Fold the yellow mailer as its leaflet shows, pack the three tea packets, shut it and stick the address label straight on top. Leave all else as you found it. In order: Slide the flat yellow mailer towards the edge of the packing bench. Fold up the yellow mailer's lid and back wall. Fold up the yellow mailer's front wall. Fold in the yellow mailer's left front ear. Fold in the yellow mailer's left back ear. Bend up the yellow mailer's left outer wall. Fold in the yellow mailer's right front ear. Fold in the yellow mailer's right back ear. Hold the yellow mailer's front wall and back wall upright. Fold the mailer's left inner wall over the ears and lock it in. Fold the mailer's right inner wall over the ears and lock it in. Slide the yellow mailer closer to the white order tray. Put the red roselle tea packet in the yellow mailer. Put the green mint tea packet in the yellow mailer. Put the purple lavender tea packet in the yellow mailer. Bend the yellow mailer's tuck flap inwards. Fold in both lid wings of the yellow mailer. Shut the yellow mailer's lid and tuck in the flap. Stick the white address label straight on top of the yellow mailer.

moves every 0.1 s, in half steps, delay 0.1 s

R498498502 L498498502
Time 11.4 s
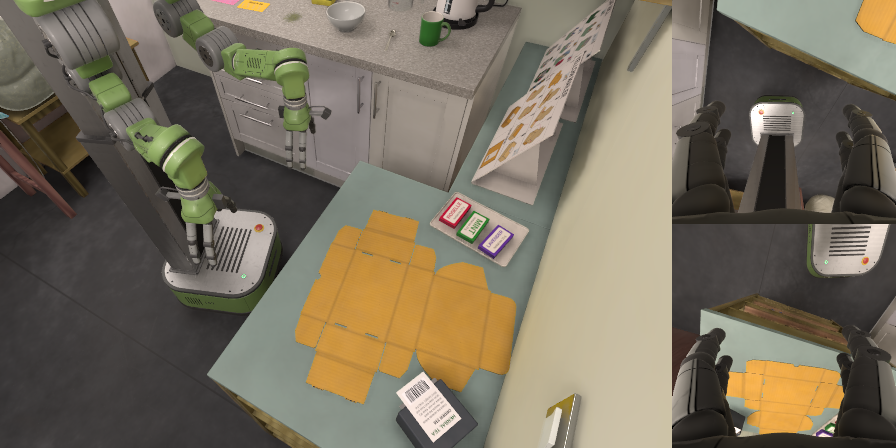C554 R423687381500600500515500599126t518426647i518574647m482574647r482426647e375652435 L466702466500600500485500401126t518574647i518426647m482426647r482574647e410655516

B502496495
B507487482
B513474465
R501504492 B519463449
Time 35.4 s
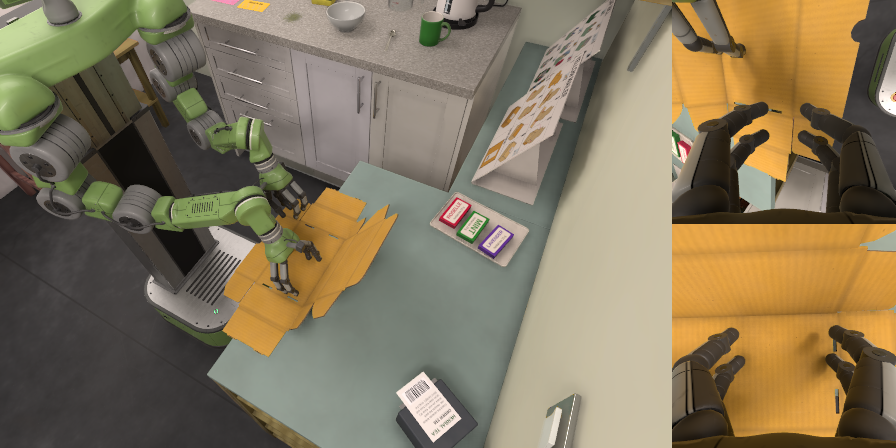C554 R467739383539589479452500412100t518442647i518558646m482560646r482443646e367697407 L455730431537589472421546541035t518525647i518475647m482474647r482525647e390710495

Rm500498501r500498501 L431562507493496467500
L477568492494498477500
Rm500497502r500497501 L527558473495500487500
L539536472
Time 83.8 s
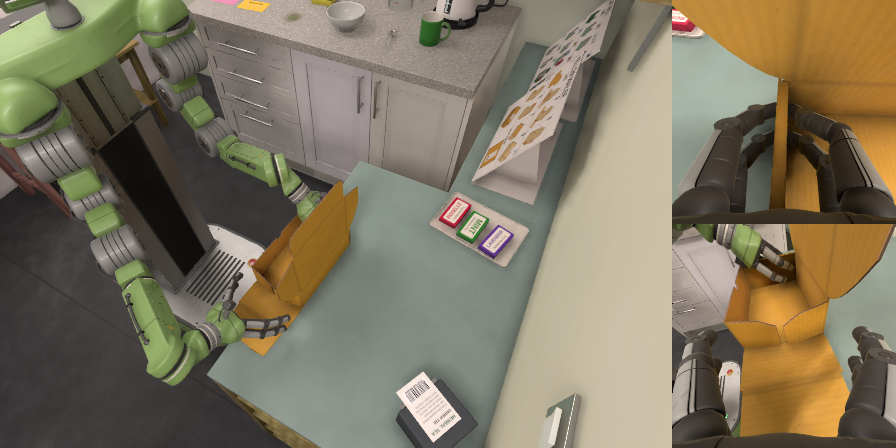C554 R443729358555545570574512434126t519421644i518581643m482583641r482417642e365696377 L492737413565566462448502415002t518508646i518489646m482489646r482508645e397712489

R491482491500520518500i500491502m500490503r500512503
R491480491498520518500t500503501i500489501m500490502r500510501
R493480491500520518500t500503500i500488500m500488501r500512500
R493480491500520518500t500505500i500488500m500488500r500511500
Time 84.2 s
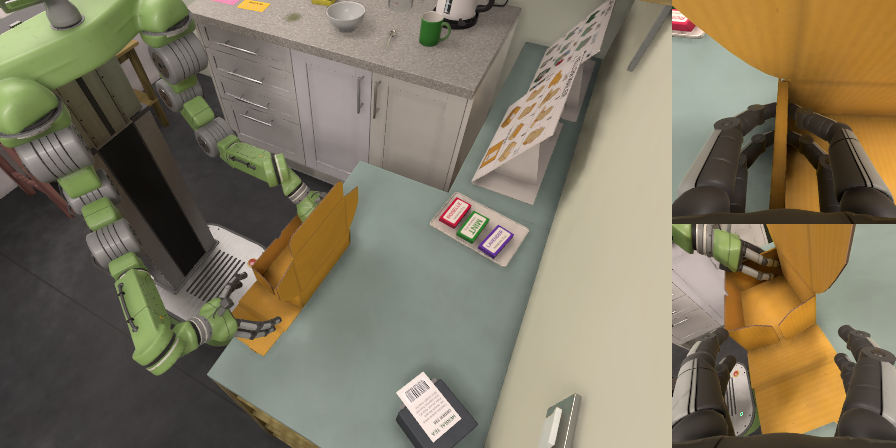C554 R442725355558553562561521424121t519430647i518567647m482569647r482433647e362694380 L492737413565566462448502415002t518508646i518489646m482489646r482508645e397712489

R493482491500520518500t500509500i500489500m500489500r500511500
R491482491498522518500t500509500i500488500m500489500r500511500
R493480489498520518500t500509500i500488500m500489500r500511500
R493480491500520518500t500508500i500488500m500489500r500511500
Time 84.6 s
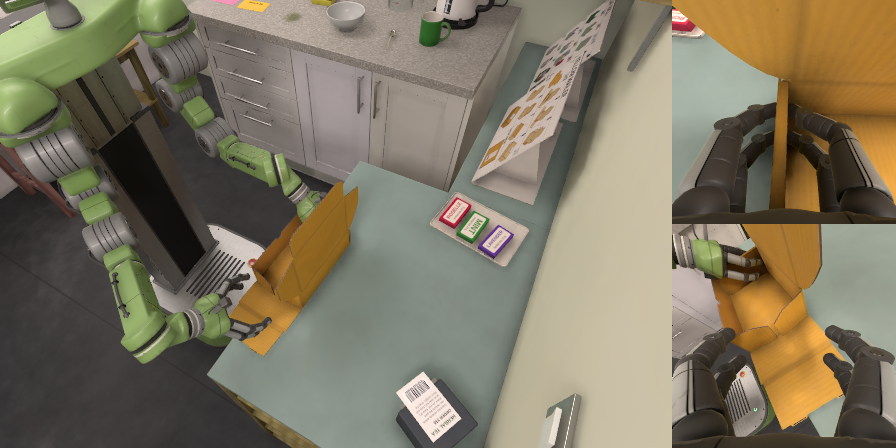C554 R440721353559561553546528416097t519439647i518552647m482555647r482446647e360692383 L492737413565566462448502415002t518508646i518489646m482489646r482508645e397712489

R493480491500520518500t500509500i500488500m500489500r500511500
R491482491500520520500t500509500i500495500m500489500r500511500
R491482493502522522500t500509500i500495500m500495500r500505500
R486490501509532531500t500510500i500497500m500495500r500505500e500486504 Le496522504
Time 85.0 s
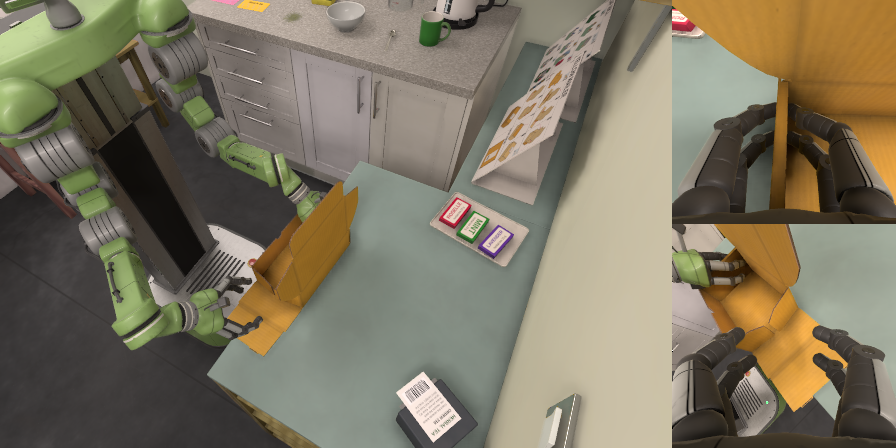C554 R439718350558569544529533410073t519450647i518539647m482542647r482459647e359689385 L492737413565566462448502415002t518508646i518489646m482489646r482508645e397712489

R479500508518544542500t500510500m500496500
R479506512523550549500t500504500i500499500m500499500r500501500
R479510510527550551500t500508498i500485497m500484497r500515497
R474514503529544547500t500502500i500499500m500499500r500501500
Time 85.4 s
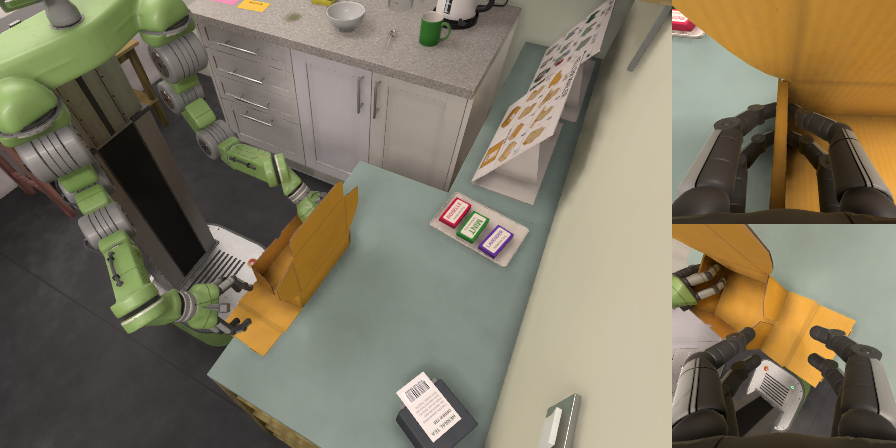C554 R435718351548579537492546412060t519461647i518537647m482537647r482463647e359688387 L492737413565566462448502415002t518508646i518489646m482489646r482508645e397714489

R464524498532536537500t500509498i500489498m500489498r500510498
R441540488541516516500t500499500i500507501m500506501r500493501
R424556480547500497500t500499500
R426574480542494486500i500507501m500507501
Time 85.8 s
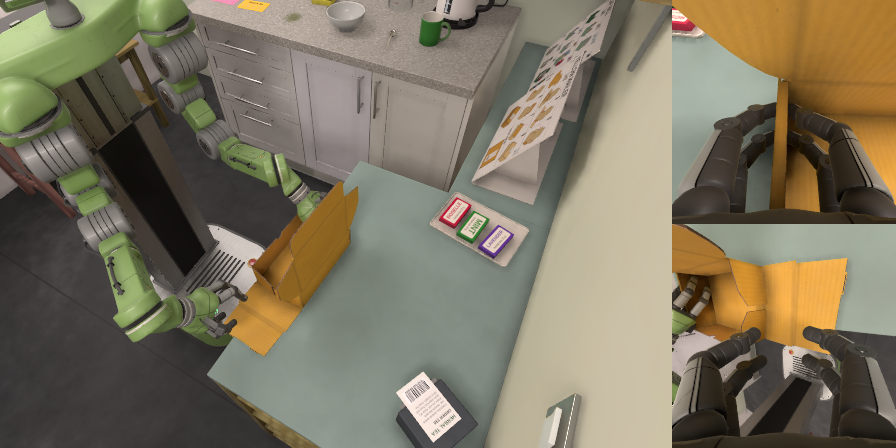C554 R427723350537581546459559430045t519467646i518529646m482529646r482471646e360685384 L492737413565566462448502415002t518508646i518489646m482489646r482508645e397714489

R446582492531494487500
R485572527517496494500
R519548552
R523502547496504498500
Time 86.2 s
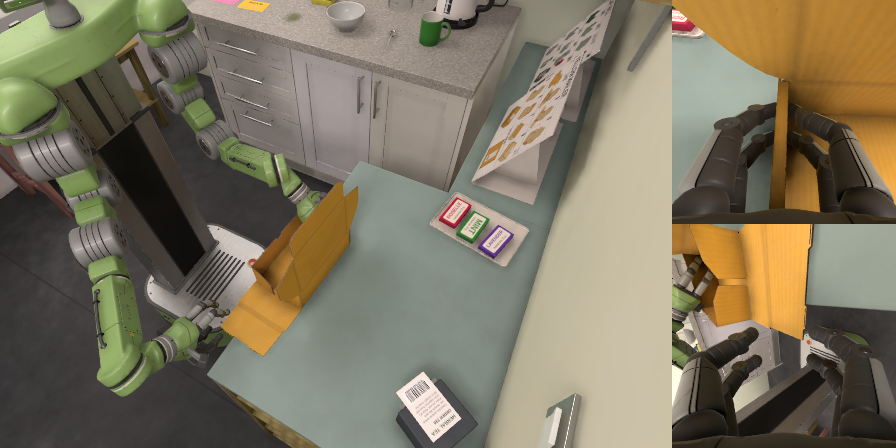C554 R416738350541564565467577446055t519464646i518535647m482536647r482464647e357689378 L492737413565566462448502415002t518508646i518489646m482489646r482508645e397714489

R514460520493512493500
R524432500491514491500
R543422494491514493500
R556418500489512493500
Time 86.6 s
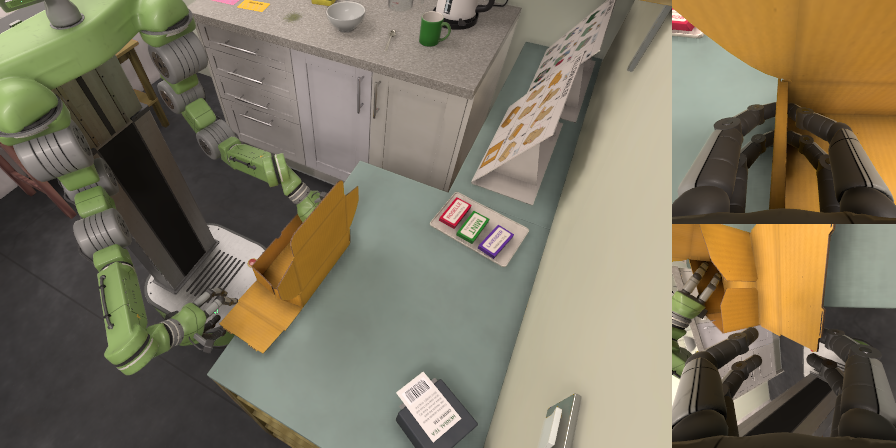C554 R421733355547565560466576445056t519464646i518536647m482536647r482464647e355690385 L492737413565566462448502415002t518507646i518489646m482489646r482508645e397714489

R563422509489512493500
R568428519491512491500 Lt500468479
R572432525493510493500
R567442537494506495500i500498500
